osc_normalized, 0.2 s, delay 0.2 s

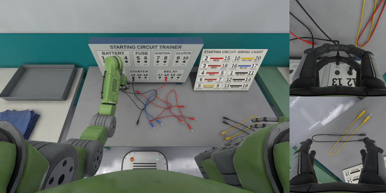R 253 -646 979, 6 -3 -100, 49 87 0, 126, tips 18 -74 147, 18 74 147, -18 74 147, -18 -74 147. L 567 157 904, 9 0 -100, 0 100 0, 0, tips 18 7 130, 18 -3 128, -18 -10 132, -18 11 132. Base. Head 0 60. Camera 99 -2 1596, 50 0 -87, 0 -100 0

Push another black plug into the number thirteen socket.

[0.000, 0.000, 0.000, 0.000, 0.000, 0.000, -1.00, 0.000, 0.000, 0.000, 0.000, 0.000, 0.000, 0.000, 0.000, 0.000, 0.000, 0.000, 0.000, 0.009, -0.003, 0.003, 0.000, 0.000, 0.000, 1.00, 0.000, 0.000, 0.000, 0.000, 0.000, 0.000, 0.000, 0.000, 0.000, 0.000, 0.000, 0.000, 0.000, 0.000, 0.000, 0.000, 0.000]
